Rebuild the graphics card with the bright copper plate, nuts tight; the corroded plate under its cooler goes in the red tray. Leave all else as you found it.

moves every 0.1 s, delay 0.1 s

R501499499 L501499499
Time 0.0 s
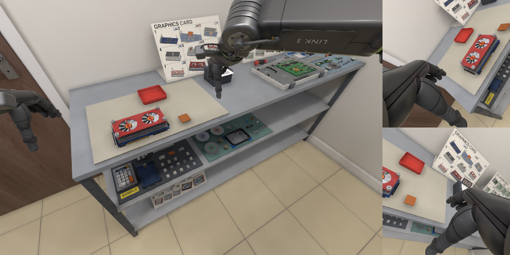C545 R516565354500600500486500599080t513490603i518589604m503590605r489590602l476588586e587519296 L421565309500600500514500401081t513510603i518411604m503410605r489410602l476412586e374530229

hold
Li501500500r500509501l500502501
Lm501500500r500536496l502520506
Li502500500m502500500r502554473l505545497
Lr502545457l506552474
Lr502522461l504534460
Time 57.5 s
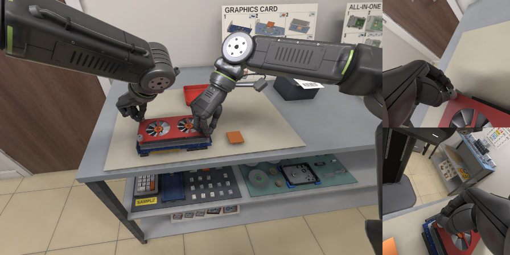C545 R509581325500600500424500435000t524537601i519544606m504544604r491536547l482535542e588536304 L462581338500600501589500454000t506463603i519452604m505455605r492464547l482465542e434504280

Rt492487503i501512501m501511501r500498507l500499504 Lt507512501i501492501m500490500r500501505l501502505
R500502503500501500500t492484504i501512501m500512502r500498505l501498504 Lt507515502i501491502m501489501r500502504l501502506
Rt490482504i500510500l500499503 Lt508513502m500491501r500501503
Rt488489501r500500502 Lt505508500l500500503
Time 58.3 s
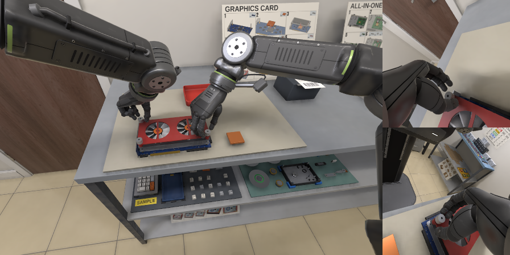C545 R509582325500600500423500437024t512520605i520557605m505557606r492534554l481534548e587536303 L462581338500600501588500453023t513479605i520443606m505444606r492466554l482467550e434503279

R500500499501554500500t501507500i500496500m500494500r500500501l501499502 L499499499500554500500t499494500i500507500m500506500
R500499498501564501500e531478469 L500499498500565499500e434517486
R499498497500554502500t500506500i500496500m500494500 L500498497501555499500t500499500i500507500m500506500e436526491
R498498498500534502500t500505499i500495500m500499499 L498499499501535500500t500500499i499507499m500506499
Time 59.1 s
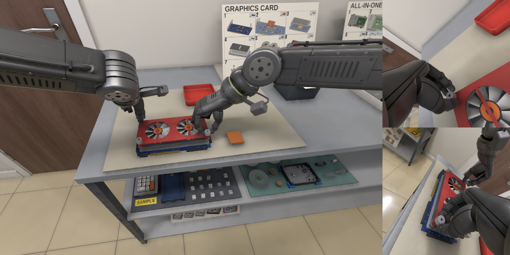C545 R509582325500600500400500509012t511525605i520549606m505552605r492534556l482533550e598528292 L462581338500600500530500405011t513479605i521456606m505455605r492467555l482467550e411509274

R499499499500509500500t502509498i500498499m500498500r500500499 L499500499500509500500t500490498i499502498m500502498r500500499l500500499
R500499499500523500500t502514496i499496498m500496499r500500497l500500498 L499500499500523500500t501485496i498505497m500504497r500500497l500500498
R499499498500540500500t503517495i499494498m500494498 L499499499500540500500t501483495i498506497m500506497
R499499498500552500500t503516495i498493497l501500498 L498499499500553499500t500483495i498507497l501500498
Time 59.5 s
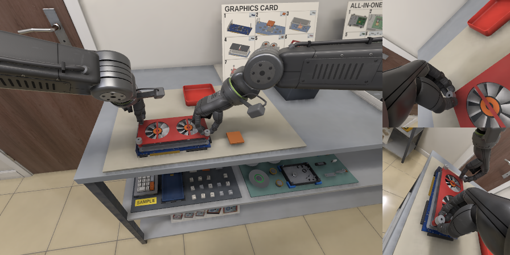C545 R509582325500600500403500523008t511528605i520549606m505549604r492534554l482533549e598527291 L462582337500600499516499401008t514477604i520457605m505455604r492467554l482467549e409510273

R498499498500558500500t505515495i498492497r500500498l501501498e486470492 L498499500500558499500m499506497r500500498l501499498
R498498499501558501500r500500498e482479500 L497499500501558499500t499485496m499507497r500500498
Rt508513496r500500498l500500498 Lr500500498l500500498
R497498500502507501500t510513496i499492497m500499499r500500498l500500498 L497499501502507499500
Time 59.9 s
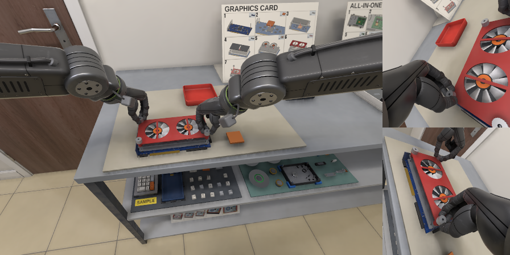C545 R510582325501600498434502575004t507530604i519548605m505546603r492534552l483534547e595517288 L462581337499600498456498410007t514476604i520456605m505456605r492466551l483466546e397518270

R497498500501475501500r500500498 L497499501501474499500r500500498l500500498e514481500
R498499500500451500500r500500498l500500498 L498499500500451500500
R498499500501439500500 L498499500501439500500
R498499500501433501500 L498499500502434500500t497485495m500505497r500499498l500499499e550471516
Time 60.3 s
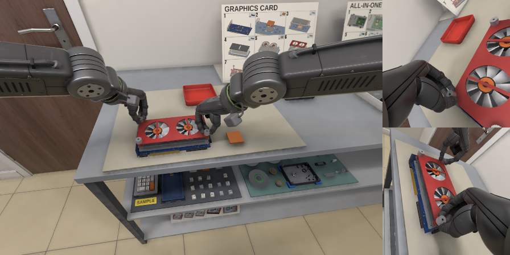C545 R510582325502600499417502556004t508530604i520548605m505545602r492534549l482533544e597520288 L462581337500600498481498402007t515476605i520456605m505456605r492467549l482466544e399516270

R498498500500431502500t510514495r500501499l500501499 L498499500502431500500
R498499499500431503500 L498499500501431501500e565477520
R498499499499433503500t507513495i497490496r500501499 L499499500501433501500t500484495i499506498r499499499l500499499e570479517
R498499498499437502500e467515528 L499499499501438501500e566486515
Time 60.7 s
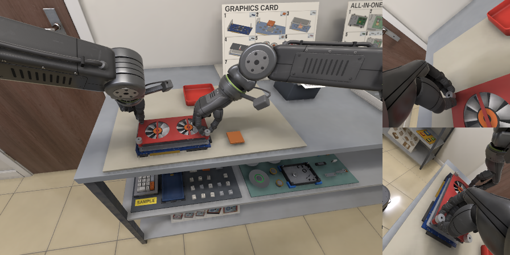C545 R510582325502600500401502484005t512530604i521551606m505545602r492535548l482534543e597532295 L462581338501600499553498415008t511477604i519458604m506456604r492466548l482465544e415507275

R498499498499450502500t504511496i497488495r500501499l500501499 L500498499501451501500t503483495i499503499
R498499498500469501500 L501499499501469501500
R499499498500485501500 L501499499
hold
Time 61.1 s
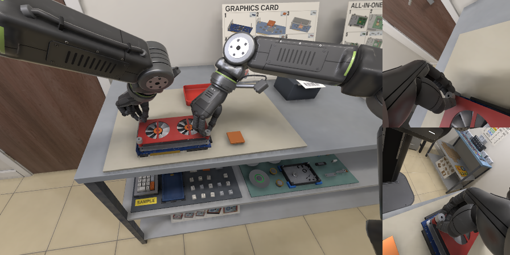C545 R509582325500600500422500437005t514530604i519551605m505545602r492535547l482535542e588537302 L462581337500600500588500452007t510477604i519458605m506455605r491465547l482465543e432504279

Lt504484495i499504498m499508496r500499500
hold
Rt501512496i499488496r499501500
R501498499 L501498500
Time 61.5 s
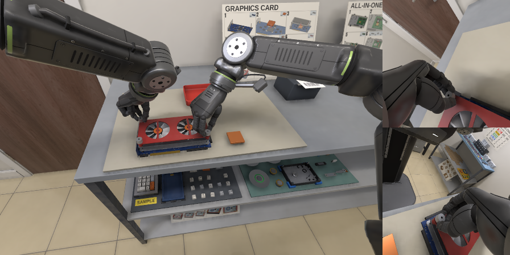C545 R509582325499600500424499435006t514530604i519551605m505545602r492536547l482535542e588537303 L462581337500600501589501455007t511476604i520458605m505455605r491464547l482465543e434504279

R501496499 L501497500
R500495499 L501496500t505484496
R500495500 L500496500
Lt503487497i499504499
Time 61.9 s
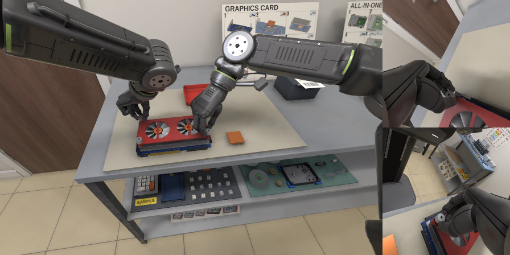C545 R509581325500600500424500435005t512531604i519551606m505545602r491536547l482535542e588537303 L462580338500600501589501455007t513475604i520457605m505455605r491464547l482465543e434504279

Rt503506498i499490496m500502501 Li499506498
Rt502503500i500492498m500504502l500500501 Lt500488496
Lt499487496
Rt502505499m500502501r500499501l501499501
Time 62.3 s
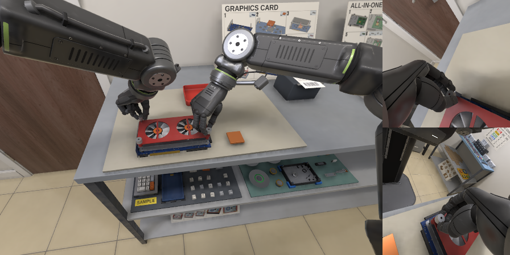C545 R509580325500600500424500435007t512529605i520550605m505548603r491536547l481535543e587536303 L462580338500600500589500455007t515475605i521456605m505455605r491464547l482465543e433504279

Ri499494498l501499501
R500497499 L499497499t500486496
R501491500500501500500 L499492499
R505489504500506500500 L496490498500505500500
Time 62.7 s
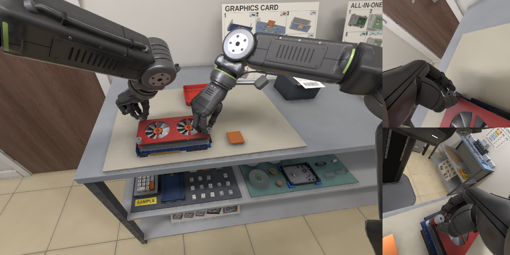C545 R509580325500600500424500435008t512528605i521549606m505549604r491535548l482534544e587536303 L462580337500600500589500455007t514475604i521457605m505455605r491464547l482465543e433504279

R510490509500513500500e510494492 L492490498500512500500
R518494517500525499500e519494486 L486493497500523500500
R528497526500537499500e528497480 L481496497500532500500
R536499533500547500500e533498475 L476498496500539500500
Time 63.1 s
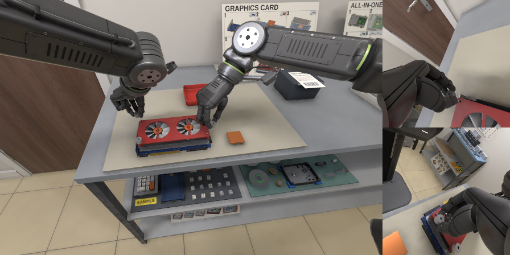C545 R513577329500600500414500450008t512528605i521549606m505549604r491535548l482534544e590535300 L459577337500600500581500441007t514475604i521457605m505455605r491464547l482465543e429502276

R540499538501552500500t503507498 L474499495500543500500
R541499538501553500500t503509497i498493497m500499499 L475501495500543500500e432526479
R539499537501551500500t503510497i498492497m500498499r500501499 L477504495500542500500e428542483
R535502533501546500500t503511496i498491496l500501499 L480510497500534500500e439546488
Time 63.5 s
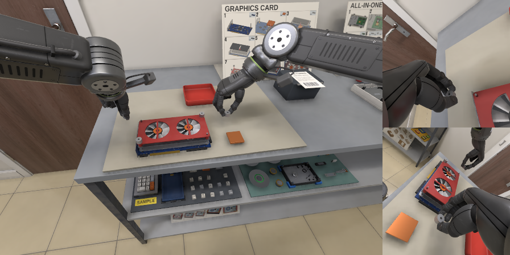C545 R526577341500600499400500504007t512529604i521550605m505548603r491535548l482534544e601534292 L451577336500600500545500411007t514475604i521457605m505455605r491464547l482465543e411504269

R528507527501537500500t503511496i498490496m500498499 L484516498501521499500t499486496
R520516518501526500500t503513496i497489496m500498499r500500499 L490524498
R512527510 L496530499e489525508
R505532504t504511497 L499531499500501500500e493525512
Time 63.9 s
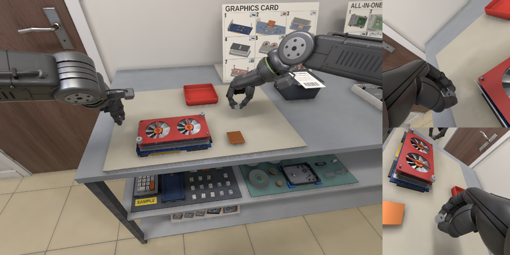C545 R535580350500600500410500543004t511531604i520550605m505546602r491536547l482535543e606534287 L447582336500600500523500403007t514475605i521457605m505455605r491464547l482465543e396516266

R502532501t504506498i499490496m500501501 L499525499e495520510
R500526499500501500500t503503499i499493497m500503502 L499518499
R500520498l500500501 L500513498
R500513498t501503499i499497499m500501500 L500509498t500493498i499502499m499504498
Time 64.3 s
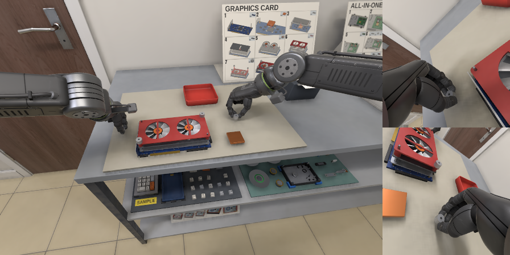C545 R536590350500600500411500546007t512529604i520549605m505547604r491536547l482535543e607537287 L447591336500600500522500403007t514475605i521457605m505455605r491464547l482465543e394523269

Rt500502500i500501501m500498499l500500499 L500506499t501500500i500501500m500501500
R499503499t500501500i500502501m500499499l500500499 Lt500501500i500499500m500499500
Rt500500499i500502500m500500499 Lt500501500i500498500m501498500
Rt500499500i500503500m500502500 Lt500502500i500497500m500497500
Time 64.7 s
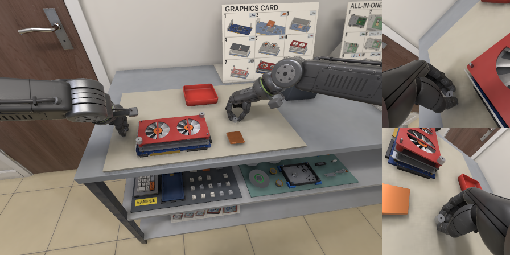C545 R536593350500600500411500546008t511528605i520551606m505547603r491536547l481535542e607538288 L447593336500600500522500403010t514477605i521456605m505454605r491464547l482465543e394524270

Rt500498500i500504500m500503500 Lt500502500i500497500m500497500
Rt501491500i500510500m500510501r500499503l500500501 Lt499508500i500487500m500489500r500500501l500502502
Rt501489500i500510500m500509502l501498504 Li500486500m500489500r500502505l500501502
Rt502488500i500510500m500508502r500499506l501499503 Lm500491500l501502505
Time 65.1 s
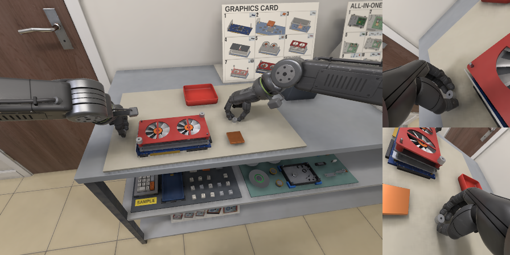C545 R535593350500600500411500546017t512525604i519556605m505553603r491535548l481535543e607538288 L447593336500600500522500403021t513481605i521448605m505447605r491464548l482466544e394524270

Rt501491500r500499504l501498505 Lt500501500i499494500r500501503l500500503
R500498499t501494500i501504500m500502501r500500503l500500502 L500497499t500498500i499499500r500500502l500500502
R500486499t500499500m500502500r500500502 L500483499t500496500r500500502l500500501
R500472499t500503500m500501500r500499503l500500503 L500468499l500500501
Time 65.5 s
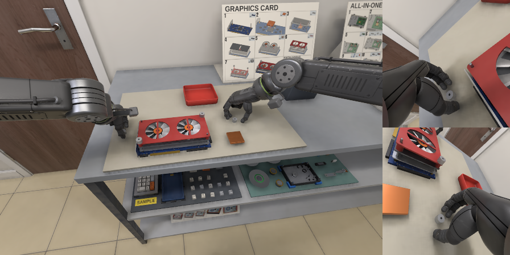C545 R535593350500600500411500546034t513514604i520563605m505559605r491534553l482533547e607538288 L447592336500600500522500403031t513484605i520440605m505441605r492466552l482466547e394524270

R499462499t500510499i500496499m500497499r500499501l501499502e498486497 L501458498r500500502l500500501
R498459498500502500500t500502500i500498500m500498500r500500501l501499502e496484498 L502458496500503500500t500496500i500503500m500503500r500500502l501501502
R494465498500510500500t500504500i500496500m500498500e495481497 L505466493500515500500t500495499i500502500m500502500
R489473497500520500500i500497501 L508477491500530500500t500491498i499504499m500504499r500500499l501500500
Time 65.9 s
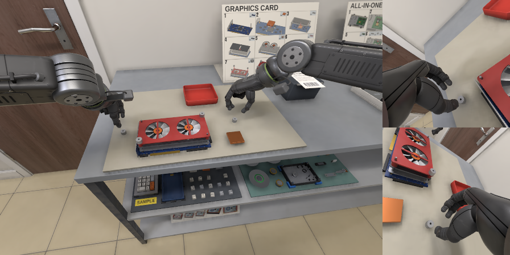C545 R535581350500600500412500547027t513520604i520562605m505557605r492534555l482533550e607535287 L447580335500600500521500402026t513480605i520442605m505442605r492466555l482467549e393520266

R482483495500532500500i500496500 L511487488500544500500t500498500i500501500m500501500r500500501l500500501e481510483
R478490494500542500500i499500500m500499500e487476502 L513493486500552500500t499501500e480516485
R474495494500548500500t500506499i499497499m500496499r500500499l500500499 L514496485500556499500r500500501e482520490
R473497494501551500500t499500500i500499500m500500501r500499500l500500501 L515498485501557499500e486523496
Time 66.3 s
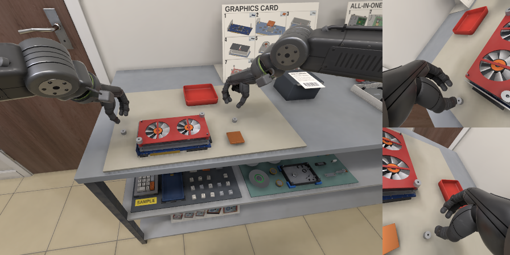C545 R530576349501600499434501575023t513521604i520559605m505557605r492534555l482532550e605527286 L451576332499600499473499404021t513477604i520443605m505444605r492466556l482467550e388522261

R472498494501552501500t500505499i500496499m500498499r500500499l500501500 L515499485501558499500
R472498494502552501500t500498501i500500501m500502501r500500501l500500501 L515499484501558499500
R473498494501552500500i500500501 L516499484500558498500
R473498494501552500500e434468517 L517499484500558498500
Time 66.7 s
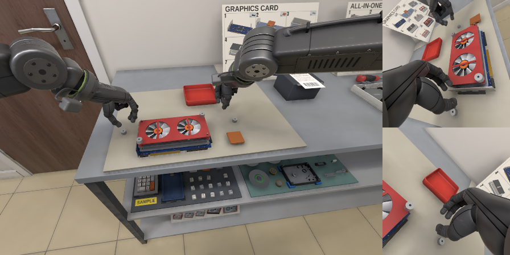C545 R521576347500600499485501599019t513524604i520557605m505555605r492534555l482533550e593517290 L456576327498600500421498439022t512478604i520443605m505443605r492466556l482467550e385529261

R473499493501552500500e426468513 L517499483500558498500e513518527
R473499493501552500500e415464503 L517499483500559498500e519514530
R473499493501552499500e410467496 L517499482499559499500e524512533
R475497493501549499500e418479496 L517499483499556499500e527506533
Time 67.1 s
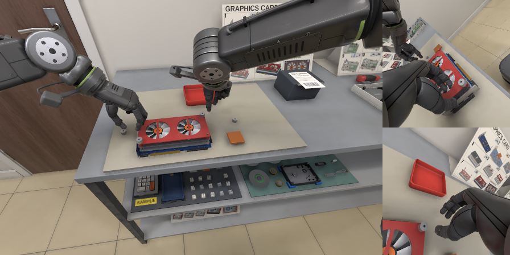C545 R513576345500600499542501591022t513522605i520557606m505557605r492534556l482533550e571506294 L461575322499600500400499499022t512478604i520443605m505443605r492466556l482467550e388535268

R482498495501535499500 L512500488499540499500e522502524
R490499496501520500500
L504500497500509500500
hold
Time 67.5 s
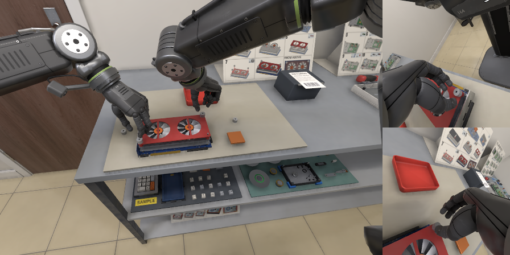C545 R507576344500600500573500569022t513522605i520557606m505557605r492534556l482533550e551501292 L465575318500600500408500540022t512478604i520443605m505443605r492466556l482467550e395537276

R500499499
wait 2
L501499499
hold
R502499499 L502499499
L502499499
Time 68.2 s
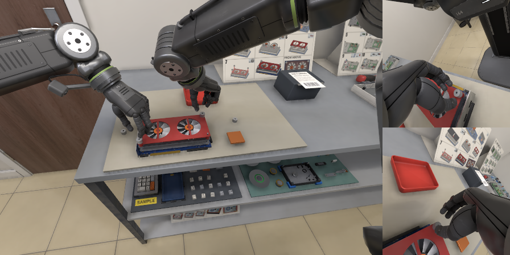C545 R507575344500600500574500568022t513522605i520557606m505557605r492534556l482533550e550501293 L465575318500600500409500541022t512478604i520443605m505443605r492466556l482467550e395536277

R502500500
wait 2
R501499499
hold
R501503498500499500500 L501503497
R501509496500498500500 L502510494500499500500
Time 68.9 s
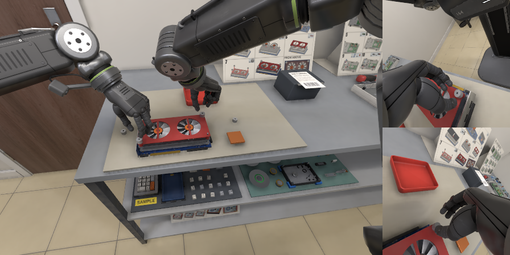C545 R507576344500600500573500568022t513522605i520557606m505557605r492534556l482533550e550501293 L465575318500600500409500541022t512478604i520443605m505443605r492466556l482467550e395536277

R501514495 L502515493500498500500
R501516496 L502517495
R501513497t500506500i500493500m500495500 L501514497t500496500i500505500m500505500
L501509498500500500500
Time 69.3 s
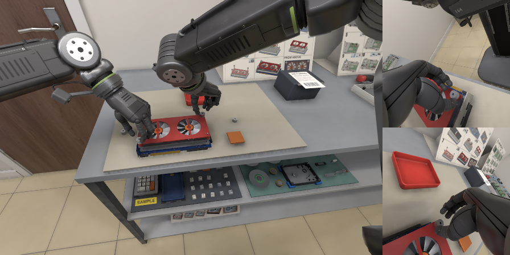C545 R507579343500600500572500569022t513522605i520557606m505557605r492534556l482533550e550502294 L466579317500600500408500540022t512478604i520443605m505443605r492466556l482467550e394538276

Ri500493500m500494500 Li500505500m500505500
Rt500505500i500492500m500494500 Lt500497500i500506500m500505500
R501500499t500500499i500493500m500494500 Lt500497500i500505500m500505500
Rt500501499i500493499m500498499 Lt500502500i500506500m500505500
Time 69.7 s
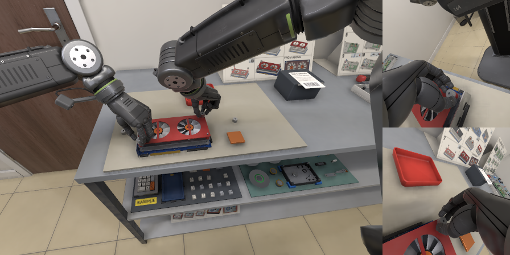C545 R507581343500600500572500569010t513527605i520549606m505551606r492534556l482533550e550503294 L466581317500600500408500540013t512474604i520449606m505449605r492466556l482467550e394539276

Rt500508497i499495497m500496497r500500499l500500499 Li500506500m500500499
Rt501516495i498494496m499494496r500500497l501500498 Lt500499500i500504500m500502499
Rt502521493i498493496m499492496 Lt501492498i499503498m499505498r500500499l500500499
Rt501514496i498495498m500494498l501500498 Lt501486497i498505497m499507498r500500497l500500498
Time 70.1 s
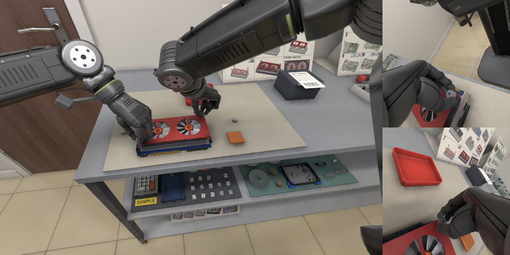C545 R507581343500600500572500569008t513527604i520546606m505549605r492534555l482533550e550503294 L466581316500600500408500540011t512476604i521454606m506450605r492466556l482467550e394539276

R501499499500497500500r500500498l501500498 L500499500500497500500t502484495i497507496m499509496l501500498
R501499499500484500500i498494498r500500498 L500499500500484500500t501488497i498506498m500507497l501500498
R501499499500469500500r500500498l500500498e524496496 L500499499500469500500t501489497r500500498l501499498e485492482
R501499499500452500500 L501499499500452500500i498507497m500508496r500500498
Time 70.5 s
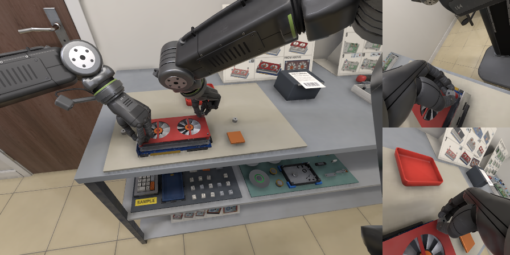C545 R507581343500600500569500573007t513528604i520547606m506550606r492534552l483533547e551503294 L466581317500600500407500536007t512472604i520453605m505451606r492466553l482467548e393539276

R501500499500441500500t500514495i499493497m499494497r500500498l500500498e563517504 L500499499500441500500t502487496i498508497m500509496r500500498l500500498
R501499499500435501500t500516495i499492497m499493497r500500498e577533508 L500499499500435500500t502485495i498509496m499510495r500500498l500500498e485472466
R501499499500432501500t500517493i498491496m499492496r500500498l500501498e580545508 L501499500501432499500m499511495r500500498
R501499500501431501500t500518493r500501498 L501498499501432499500r500500498l500500498
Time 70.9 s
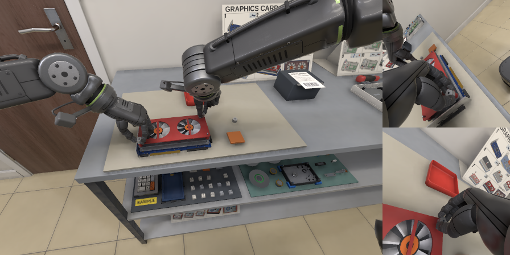C545 R507582343501600499517501599006t514529604i520547605m505549605r492533550l482533545e568506295 L466582317498600499403498478007t512472604i520453606m505451606r492466551l482467546e387534267

R502499500501431501500 L500498499501431498500r500499498
R502499500501431501500t499517494l500501499 L500498499501431498500
R502499501501431502500 L500498499502431499500
R501499501501431502500 L500499499502431500500e542464519
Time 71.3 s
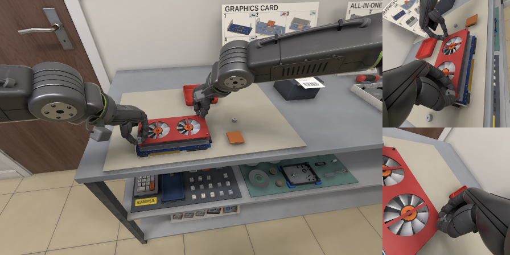C545 R507582343502600498444503582006t515529604i520547605m504549605r492534548l482534544e587519295 L466582317499600498446498416007t512471604i520453605m504451606r492466549l482467544e390520261

R501499502501431503500r500501499l500501499 L500499499502431500500r500499499l500499499
R501499502501431503500 L500499499502431500500e567457521
R501499501500431503500e479535524 L500499499502431501500e581451514
R500499501499434503500t497516493r499501499e469524524 L499499498501435502500e585454506
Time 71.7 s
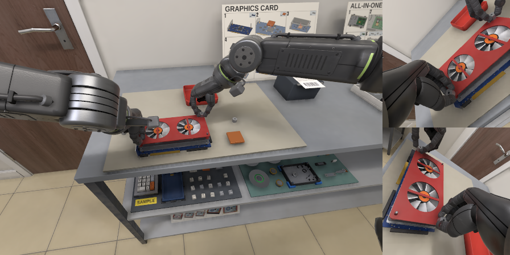C545 R507582343503600500402503520006t515530604i520547605m504549605r492535547l482535543e591533300 L466582317501600498519498402007t512471604i520453605m504451606r492465548l482466543e404509268

R499499500499442503500t497512495i498492497m500494497 L499499498501442502500t500489496i498507497m500508496l500499500
R499499500499460502500t499504499i499497499m500497499r500500501 L499499498501460502500t500496499i499502499m500503499l500499500e548485505
Rt500499501i500500499m500499500r501499501 L499499498501478501500t500501500i500499500m500499500l500501500
Rt500498501i500501500m500501500 Lt500501500m500498500l500501500
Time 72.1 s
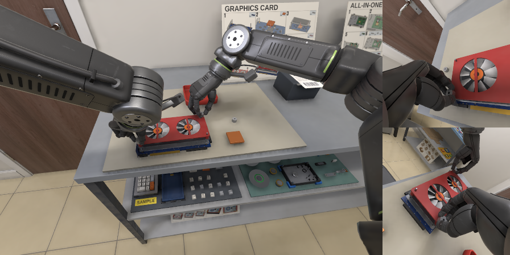C545 R507581343500600500410500457006t515530604i520548606m504550605r491536547l482535542e581540306 L465581317501600500575499433007t512472604i520453605m504452605r492465548l482465543e426497270

R499499499500501500500t500498500i500501500m500502500 L500499498500502500500t500501500i500498500m500498500
R499499499500522500500t499497500i500502500m500503500e514493492 L499499499500522500500t500502500i500498500m500497500
R499499499500544500500t499494500i500506500m500506500r500500501l500500501 L499499499500545500500t500505500i500493500m500494500r500501501l500500501
R499498499500562500500t498494500i500507499r499499503l500499503 L500498498500562500500t500506500i500492500r500501504
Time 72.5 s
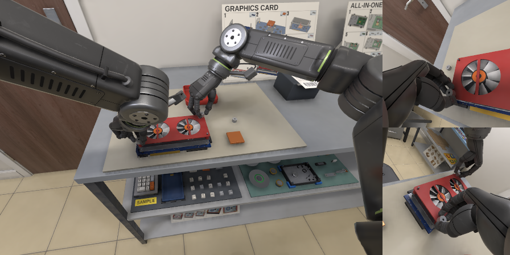C545 R507581343500600500410500456011t516527605i521551606m504552605r492535548l482535542e581540306 L466581317500600500575500434012t512474604i521450606m504449606r492465548l481466543e428496269

R499497498501570501500t498496500i499506500m501503500l501497504e529467472 L500498498500570500500t500504500i499494500m501496500r500501503l501501504e426529483
R499497498501572501500i499502500m501501500r499499506l500499503 L500498498501572499500t500501500r500501506e421542483
R499497498501571502500 L499498499501572499500e425551483
R499497497501570502500t499500500l500500501e488452483 L498499499501572499500
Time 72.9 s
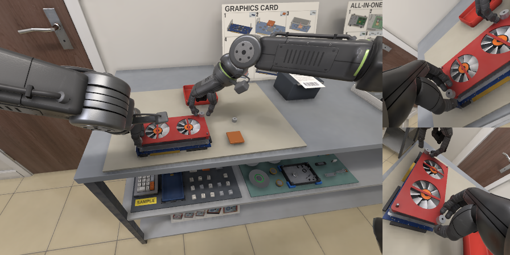C545 R507581343503600500404503527022t514522605i520558605m505556605r492534551l482533546e591530299 L466581317500600498513498401023t512479604i520443606m505443606r492466551l482467546e407503264

R499498498501570502500r500500502l500500501e481468494 L498499500502571499500l500500501e449554490
R500498499502572502500l500500502 L499499500502572498500r500500501l500500501e458563500
R500498501503574501500l500500502 L499499502502573498500l500500501
R499498502503575500500e442472508 L498500502501574497500l500500501
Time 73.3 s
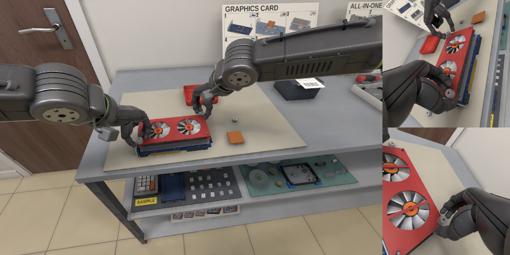C545 R507582343501600497451503587022t513522605i520557605m505556605r491533555l482533547e586517295 L466581316498600498438497422023t512478604i520443606m505443606r492466555l482467548e390520261

R499499501503575499500t500503500i500498500m500498500l501499502e430471506 L499500501500575497500t500498500i500503500m500503500l500500502
R500500500502575499500t500506500i500494500m500495500e417466497 L501499499500575497500t500495500i500506500m500506500
R501499499502573498500m500495500e414471492 L502499499499574497500
R501498499502556498500t500506500i500494500m500495500 L502499498499557497500t500496500i500506499m500506499
